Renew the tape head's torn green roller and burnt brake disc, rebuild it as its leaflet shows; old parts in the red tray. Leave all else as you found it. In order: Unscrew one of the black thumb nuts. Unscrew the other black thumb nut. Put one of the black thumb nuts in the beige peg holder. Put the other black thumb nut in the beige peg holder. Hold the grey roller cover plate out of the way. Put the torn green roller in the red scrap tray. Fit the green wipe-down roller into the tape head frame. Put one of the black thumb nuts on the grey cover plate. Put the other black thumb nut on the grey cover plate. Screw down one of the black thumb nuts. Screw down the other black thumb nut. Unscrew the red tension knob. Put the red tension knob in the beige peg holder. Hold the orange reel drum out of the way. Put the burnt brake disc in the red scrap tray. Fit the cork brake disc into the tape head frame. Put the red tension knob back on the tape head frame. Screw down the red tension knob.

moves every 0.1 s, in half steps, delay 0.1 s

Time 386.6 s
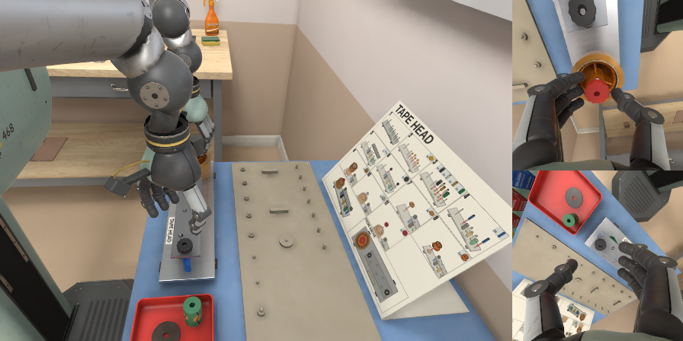C539 R478597337500600500420500560062t500460645i523539646m500539647r477539646e453505269 L467617419500600500401500510041t500530645i523472646m500471646r477472646e438521481

L497496500500506500500t500495500
L497498500500514500500t500495500i500505500m500504500r500505500
L497498500501554498500t500495499i500502500m500502500r500502500e498492496
L498500499501596498500t500484494i500507498m500509498r500507498
L498498499501616498500t500474489i500512496m500514496r500512496e498488496
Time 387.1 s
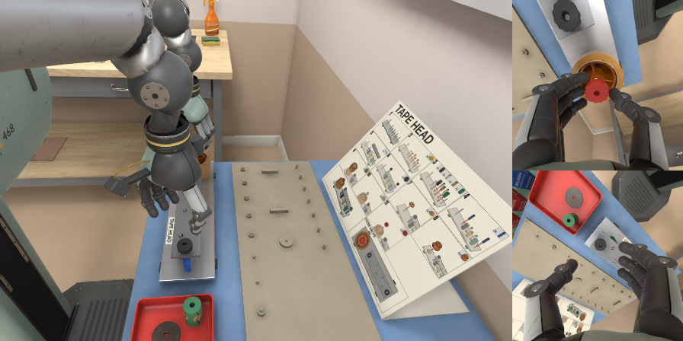C539 R478597338500600500420500560062t500460645i523539646m500539647r477539646e453505269 L467617419500600500408500539034t500525645i523478646m500473647r477477646e438520481

L498498499500618500500t500477490i500510496r500510496
L500498497500618500500t500479492i500507498m500516496r500507498e499488494
L501498496500620500500t500484494i500502500m500514497r500502500
L498496496501620498500t500487496i500500501m500512498r500500501e498486493
L497496495501620498500t500489497i500499501m500511498r500498501
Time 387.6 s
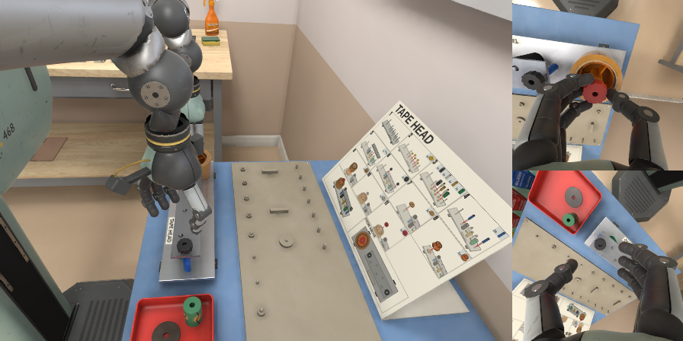C539 R478597338500600500420500560062t500460645i523539646m500539647r477539646e453505269 L467617419500600500493500600031t500521644i523486644m500473647r477486644e437517480

L497498495501620498500t500491497i500498501m500510498r500497501e499486492
L495498496500618500500t500492498i500498501m500508498r500496501
L493498497500620500500t500495499i500497501m500507499e498488493
L494498498501618498500t500496499i500497501m500506499r500497501e499486489
L494498498501620498500
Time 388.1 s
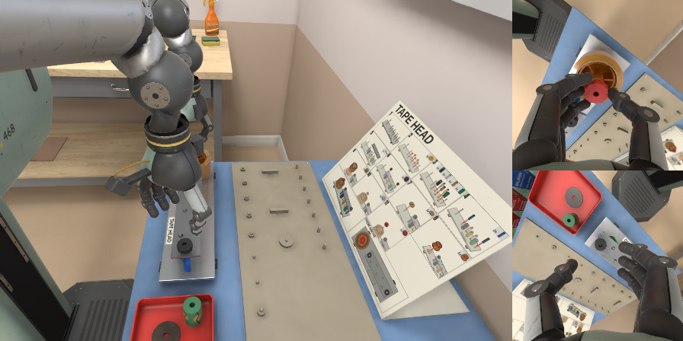C539 R478597338500600500420500560062t500460645i523539646m500539647r477539646e453505269 L468617419500600500586500551032t500524645i523483645m500474647r477482645e436514478

L493500499501620498500r500498501
L494500501501620498500i500499500e499486489
L494500501501618498500
L494500501503618500500t500493498
L496500502503618500500m500505499e499488489
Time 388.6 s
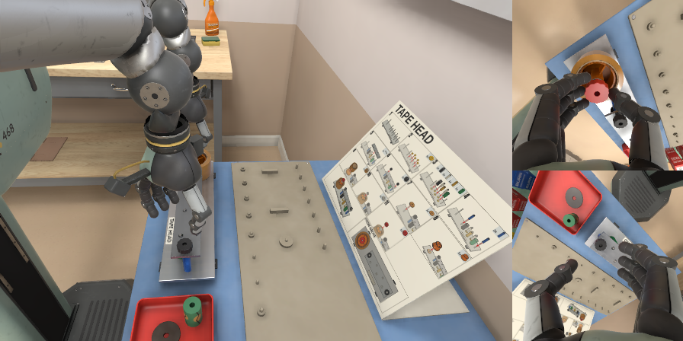C539 R478597337500600500420500560062t500460645i523539646m500539647r477539646e453505269 L468617418501600500583499445033t500525645i523481646m500474647r477480646e436510476

L496500502500618500500t500492498r500501500
L495498503500618500500i500501500m500506499e496486492
L495500503501620498500e503500500
L497500503501620498500
L497500503500618500500t500493498m500505499
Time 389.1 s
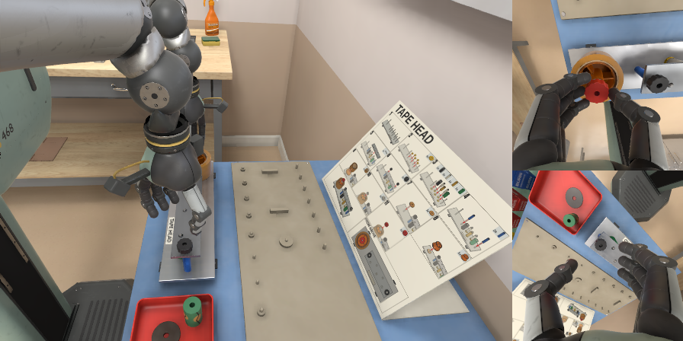C539 R478597337500600500420500560062t500460645i523539646m500539647r477539646e453505269 L467617418500600500488500401032t500524645i523482646m500474647r477481646e435507474

L497500503501620498500t500494498i500499500r500499500
L497500503501618498500t500495499m500504499
L499500502501610498500i500498500r500498500
L499500502500570500500r500499500
L499500502500524500500m500505499
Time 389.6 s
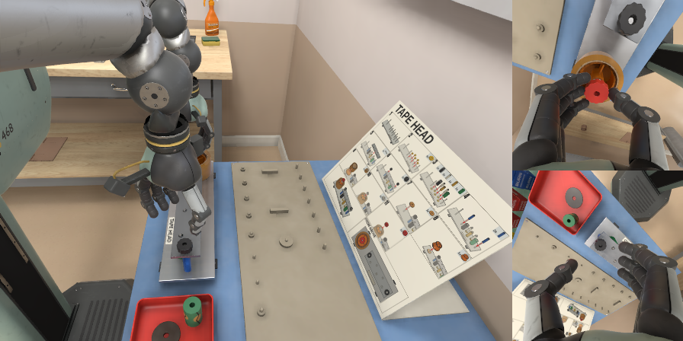C539 R478597337500600500420500560062t500460645i523539646m500539647r477539646e453505269 L467617418500600500408500460033t500525645i523481646m500474647r477480646e435506473

Lt500493498i500501500m500506498r500501500
hold
Lt500494499m500505499
Lt500498500i500499500m500502500
L499498502500488500500t500501500m500499500r500499500
L499498502500448500500i500498500m500499500r500498500e502504501
L499500502500406500500t500501500i500498500m500499500
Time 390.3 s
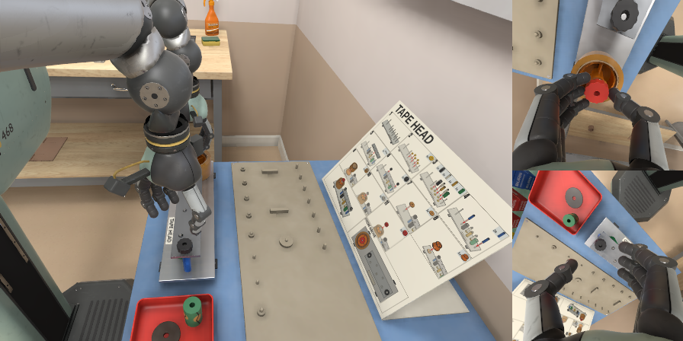C539 R478597337500600500420500560062t500460645i523539646m500539647r477539646e454505269 L467617418500600500408500461034t500525645i523481646m500474647r477481646e435506473

L498500499500384500500t500501500i500498500m500498500r500497500e505514507
L498498499500382500500t500503500i500496500m500497500r500496500
L498498499500380500500t500505499i500494500m500496500r500494500e505512509
L498498499497382500500i500494500m500498500r500494500
L497500500499382502500i500495501m500501500e504512508
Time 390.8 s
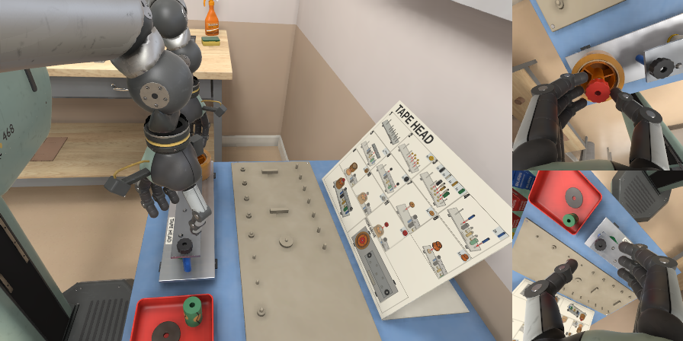C539 R478597337500600500420500560062t500460645i523539646m500539647r477539646e453505269 L467617419500600500484500401041t500529646i523476646m500471647r477476646e436509475

L497500500499380502500t500501500
L497498500500380500500t500499500r500499501
L497498500500382500500e505512504
L498498499500382500500
L498498499499380502500
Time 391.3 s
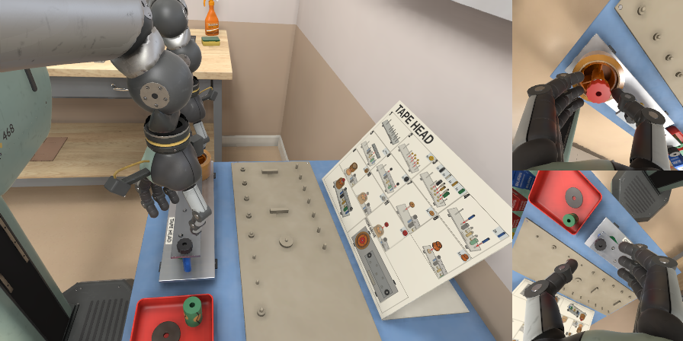C539 R478597337500600500420500560062t500460645i523539646m500539647r477539646e453505269 L467617419500600500581500442042t500531645i523472647m500471647r477471647e436513478

L497500500499380502500e505512504
L499500502499382502500
L497498500500380500500
L497498500499380502500e504510501
L497500500499382502500
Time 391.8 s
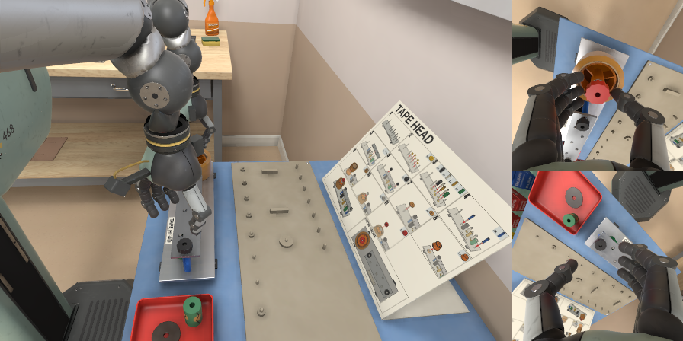C539 R478597337500600500420500560062t500460645i523539646m500539647r477539646e453505269 L467617419500600500588500548042t500531645i523471647m500471647r477471647e437516479

L498500499499380502500
L498498499499382502500e506512502
L499498502500380500500
L497498500500380500500
L497498500499382502500e503510503
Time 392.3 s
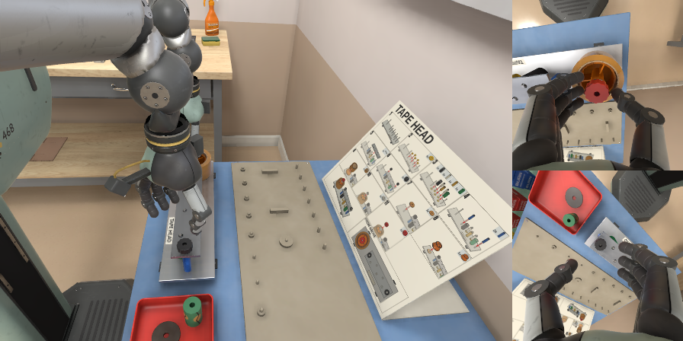C539 R478597337500600500420500560062t500460645i523539646m500539647r477539646e453505269 L467617419500600500495500600041t500531645i523471647m500471647r477471647e438519481

L497498500499380502500e500496497
L498500499499380502500e498486493
L498500499500380500500
L498498499500390500500e503504500
L497498500499430502500
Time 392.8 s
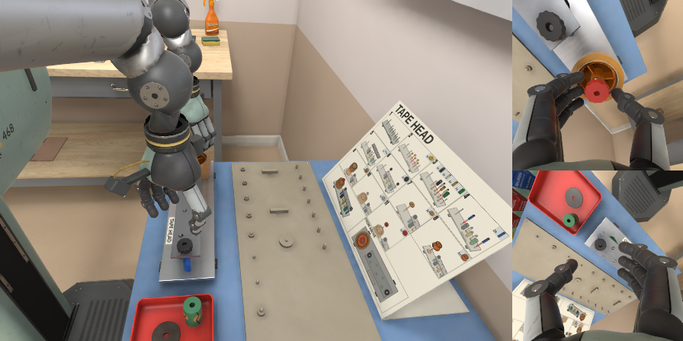C539 R478597337500600500420500560062t500460645i523539646m500539647r477539646e453505269 L467617419500600500408500540041t500531645i523471647m500471647r477471647e438519480

hold
L497498500500496500500
hold
hold
L498500499500502500500t500498500i500502500m500502500r500503500
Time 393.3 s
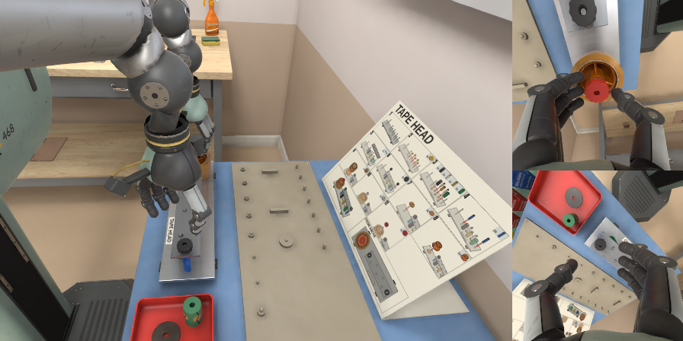C539 R478597337500600500420500560062t500460645i523539646m500539647r477539646e453505269 L467617419500600500401500510041t500531645i523471647m500471647r477471647e438519481

L498500499500504500500t500495500i500505500m500506500r500506500
L497498500500506500500i500505500
L497498500500514497500t500495500i500505500m500505500r500505500
L497498500500554497500t500498499i500501499m500502499r500502499
L497498500501596498500t500489496i500505498m500507497r500506498e499492494
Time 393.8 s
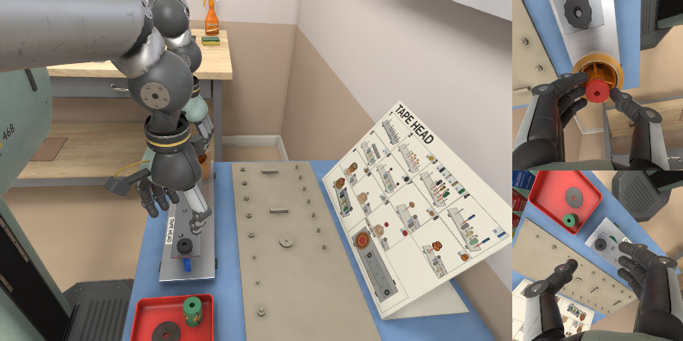C539 R478597337500600500420500560062t500460645i523539646m500539647r477539646e453505269 L467617419500600500401500516034t500527645i523476647m500474647r477477647e438519481

L497500500501616498500t500480493i500509497m500513496r500510497
L498498499500620500500t500479492i500510497m500514496r500510497e499488492
L498498499500618500500t500480493i500509498m500516496r500508498
L498498496501618498500t500483494m500518495
L498498496501620498500t500486495i500502500m500515497r500501500e500486490
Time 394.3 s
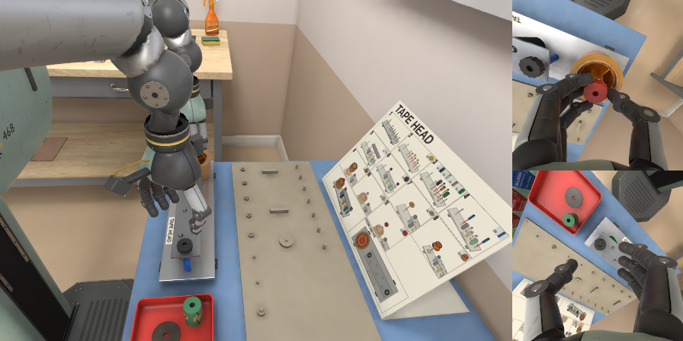C539 R478597338500600500420500560062t500460645i523539646m500539647r477539646e453505269 L467617419500600500471500596031t500522644i523485644m500473647r477487644e437517480

L495498496501618498500t500489497i500500501m500513498r500499501
L495498496501620498500t500492498i500498501m500511498r500497501
L494498498503620500500t500493498i500497501m500510498r500496501e499486492
L494500498503620500500t500495499i500496501m500508498r500496501
L494500498503620500500t500497499m500507498r500496501e500486490
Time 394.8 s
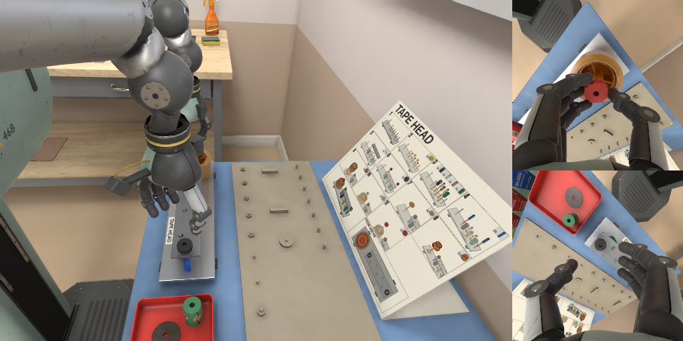C539 R478597337500600500420500560062t500460645i523539646m500539647r477539646e453505269 L468617419501600500574500568032t500524645i523484645m500474647r477485645e436514478

L493500499500618500500t500497500i500497501r500497501
L494500501500618500500t500496499e498486490
L496500502501620498500t500493498i500499500m500507499r500499500
L496500502501618498500t500492498i500501500r500501500
L496500502501618498500e498488490
